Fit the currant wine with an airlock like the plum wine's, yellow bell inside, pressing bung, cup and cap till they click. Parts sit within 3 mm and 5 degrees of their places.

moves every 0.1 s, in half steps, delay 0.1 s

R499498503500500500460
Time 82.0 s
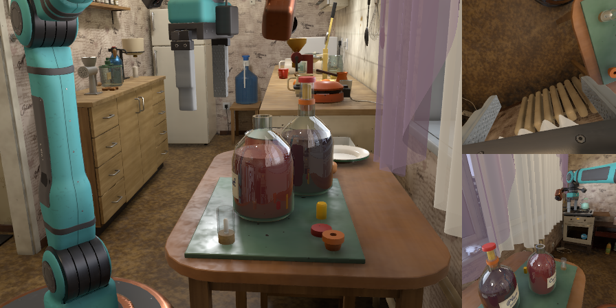C516 R489530402500600500531500595110

R502502508500500500460
R509508514500500500465
R521520525
R536532539
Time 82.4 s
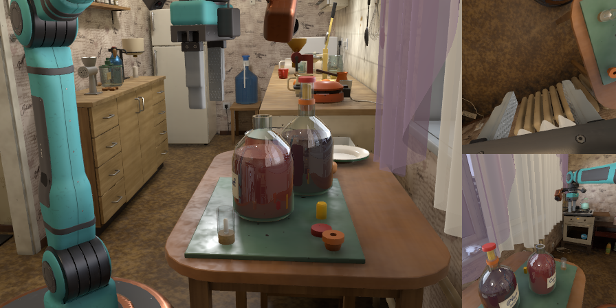C516 R490531403500600500531500595062

R551548555
R567564569
R574574577
R577578582
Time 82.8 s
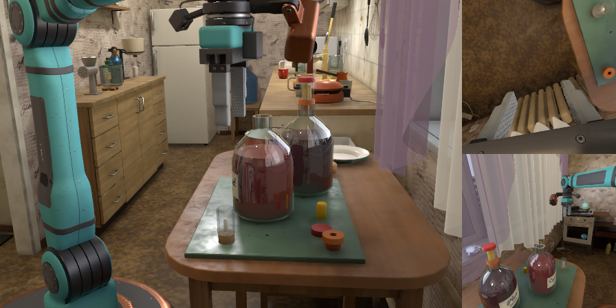C516 R499540412499600500531500595062

R577580582499504498500
R579580581499510498500
R580582581499520498500
R579584581502530499500
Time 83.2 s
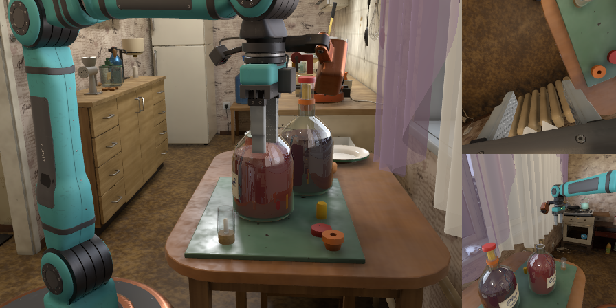C516 R513553425500600499534501594062

R578584582502538499500
R578586580502544499500
R577586580499546498500
R576588578499546498500
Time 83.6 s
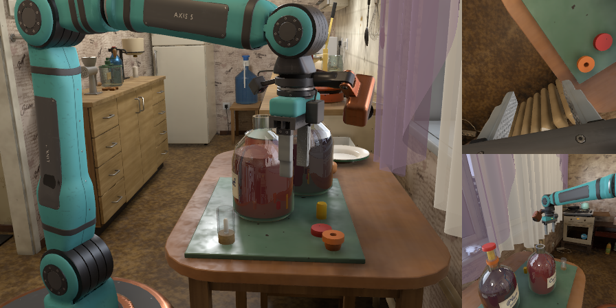C516 R526568438499600500553501585062

R575588577501546497500
R574590574500544497500
R566588567501540499500
R556582557501534499500
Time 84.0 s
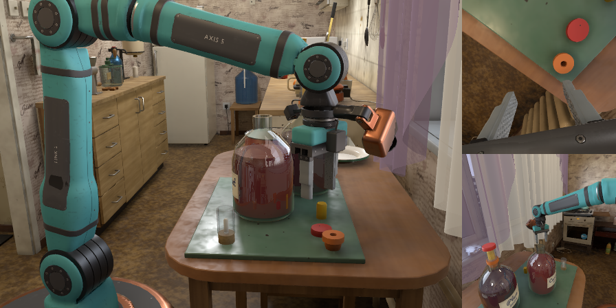C516 R537581449500600500571501570062

R541572544501524498500
R529558531
R517540520500506500500
R508524510500502500500
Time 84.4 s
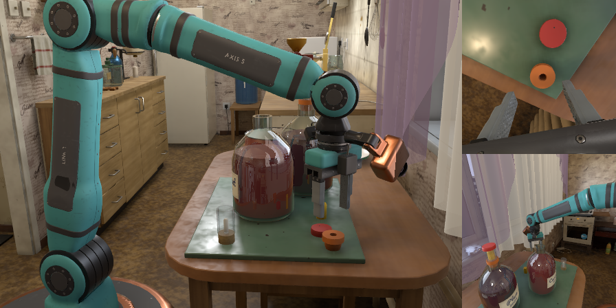C516 R546594457500600500582500558062

R502512504
hold
hold
hold
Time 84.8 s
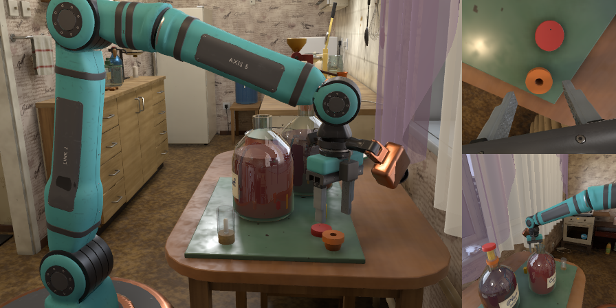C516 R547598459500600500582500557062

hold
hold
hold
R497496501
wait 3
R498512499
R498528499
R498544499
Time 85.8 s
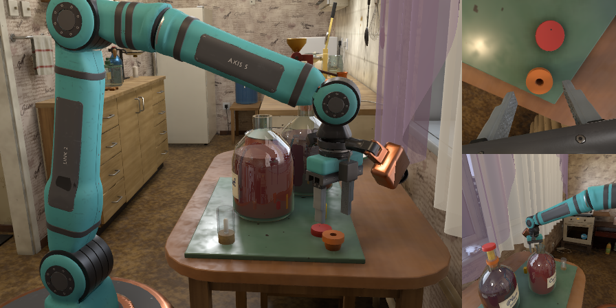C516 R547599459500600500582500557062

R500548500
R497544501
R497532501
R498520499
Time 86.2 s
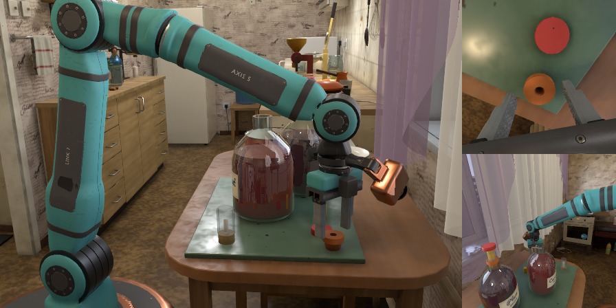C516 R547607458500600500582500557062

hold
hold
hold
R499498502
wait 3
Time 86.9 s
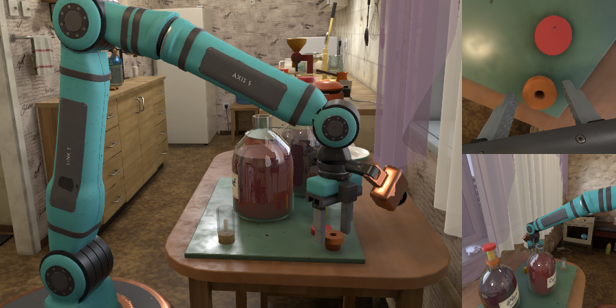C516 R547609458500600500582500557062

R497498501500500500460
R497498501500500500460
R497498501500500500460
R500498500500500500460
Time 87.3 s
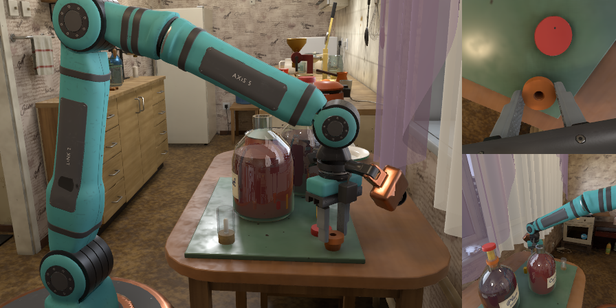C516 R547609458500600500582500557041

R500496500500500500490
R500488500500500500490
R497476501500500500490
R494454505
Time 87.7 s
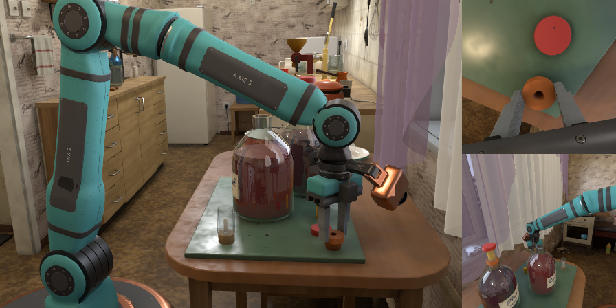C516 R547609458500600500582500557041

R489432512
R483402525
R479380534
R473370542
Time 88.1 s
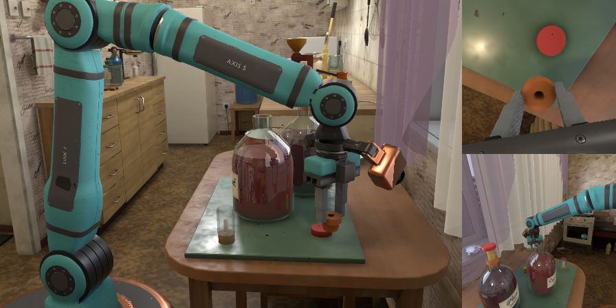C516 R545597461500600500582500557041

R470366547
R466368552
R464368553
R462372559
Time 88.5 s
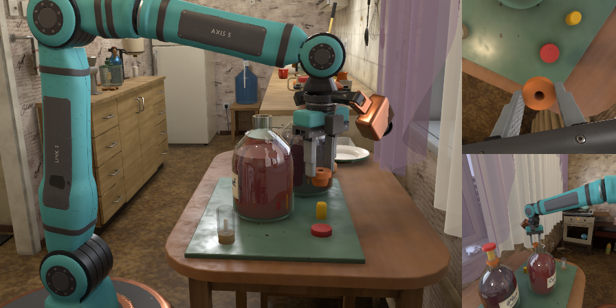C516 R540575469500600500582500557041

R459376562
R457378565
R454382570
R449388577
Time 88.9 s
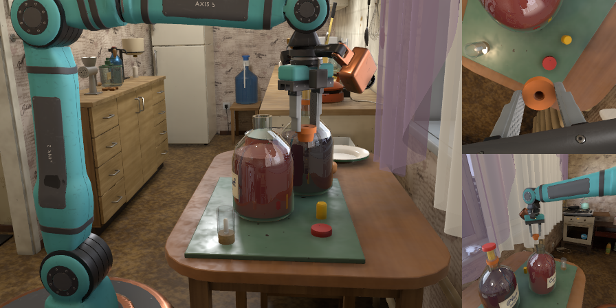C516 R534554479500600500582500557041

R445396583
R439410591
R434428598
R434460595
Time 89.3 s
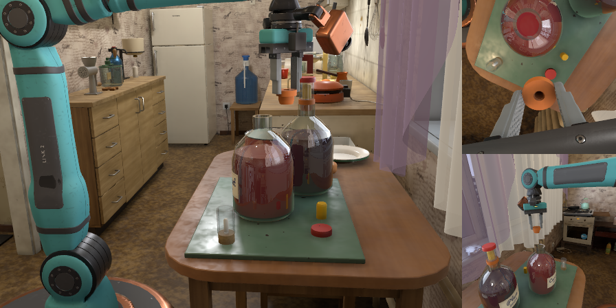C516 R525538493500600499582501557041

R439490587
R454516566
R468528546
R483526525
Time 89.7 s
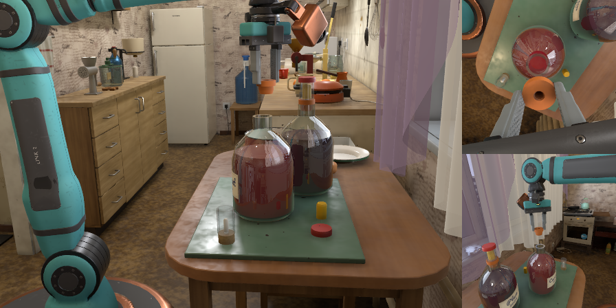C516 R516536507500600500582501557041

R489518512
hold
hold
R497500501
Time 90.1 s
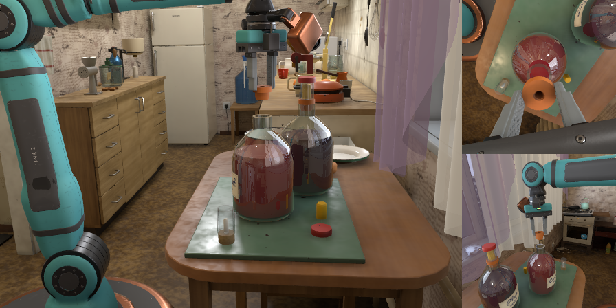C516 R514539509499600500582500557041

hold
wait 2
R497506501
R499516502
R499530502
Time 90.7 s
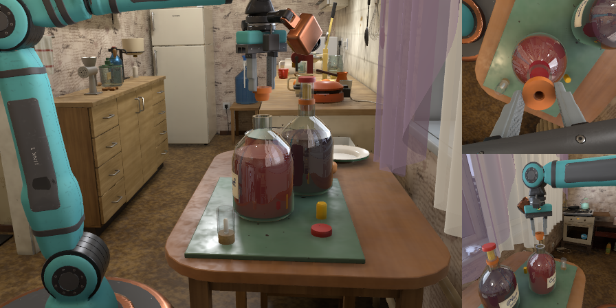C516 R514540509499600500582500557041

R499538502
R497538501
R496536499
R497530501
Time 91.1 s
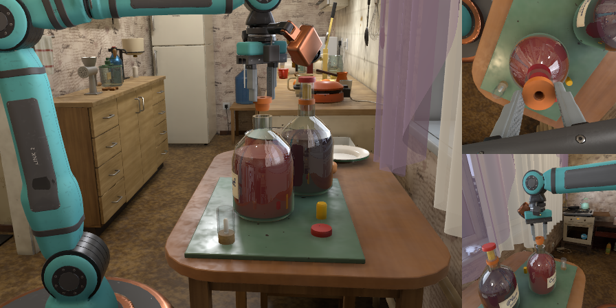C516 R514546509499600500582501557041

R497526501
R497524501
R498524499
R498524499
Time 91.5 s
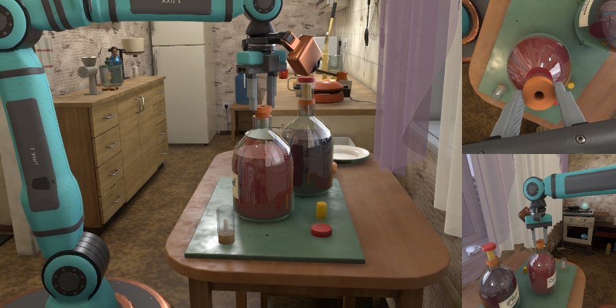C516 R514551509499600500582500557041

R498526499
R500524500
R500528500
R500530500500500500500
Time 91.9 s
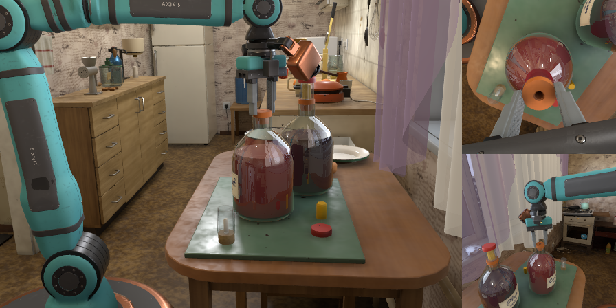C516 R514553509500600500582500557041

R500528500
R499514502
R497500501
R497498501
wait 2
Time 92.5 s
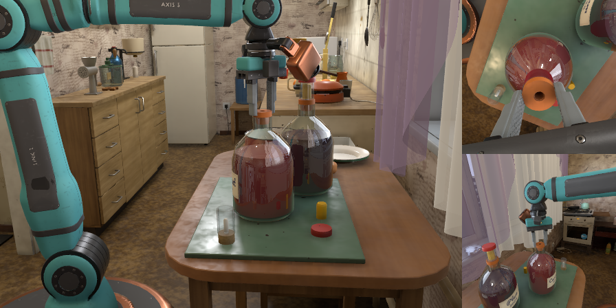C516 R514554509500600500583500557041

hold
R497496501
hold
R497494501
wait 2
R497496501500500500519
R497498501
hold
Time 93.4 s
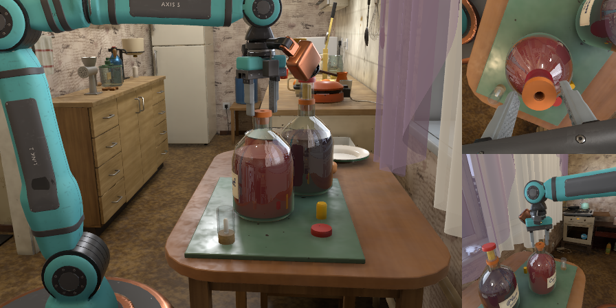C516 R514553509500600500583500556060

hold
hold
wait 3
R497486501
R497474498
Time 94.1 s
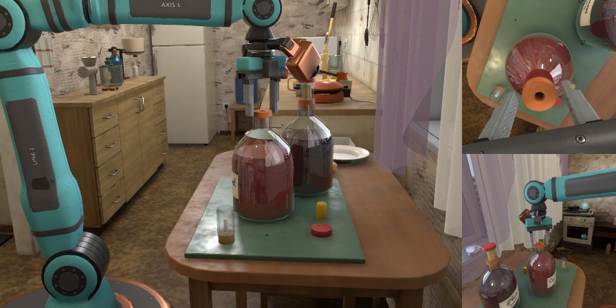C516 R514554509500600500582500557060

R493456485
R485448468
R470458438
R457480415
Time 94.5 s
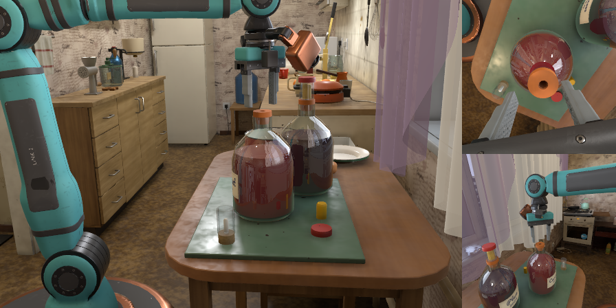C516 R513547506500600500582500557060

R447516401
R447546401500500500496
R450572410
R454588418
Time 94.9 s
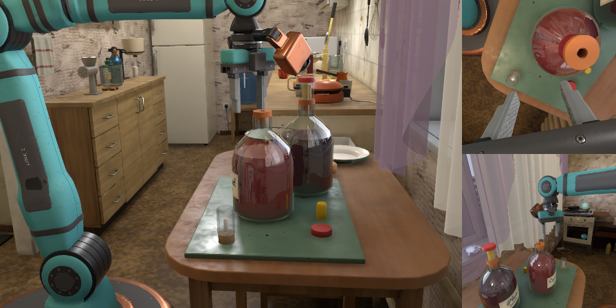C516 R505550491500600501583499556056

R457598425
R459604432
R462608438
R465610445
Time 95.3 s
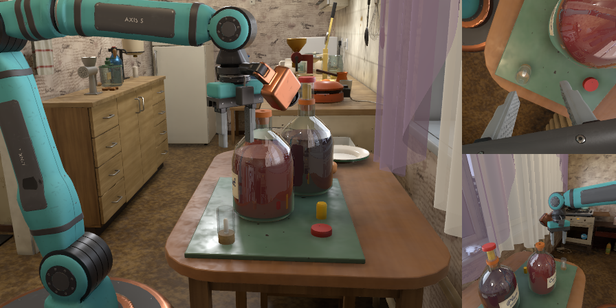C516 R499564479500600501583499556056

R468602454
R474590463
R482572473
R488554482
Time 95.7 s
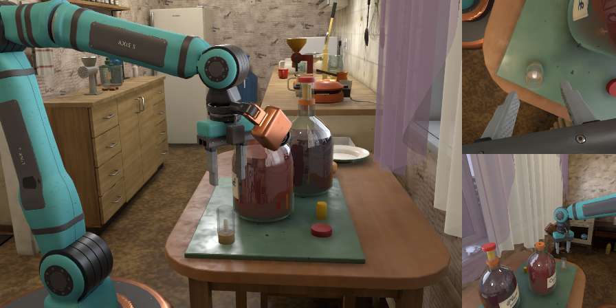C516 R493583470500600501583500556056

R492536490
R493520496
hold
hold
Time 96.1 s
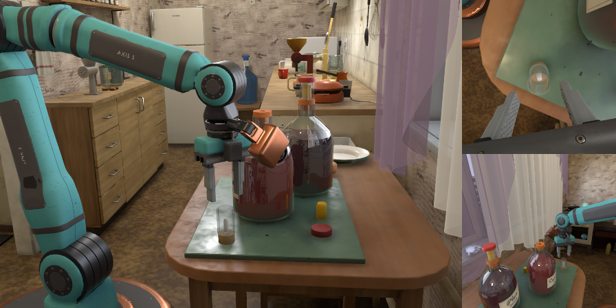C516 R492590469500600500582500557056

hold
R499516502
R500534500
R500552500
R500558500
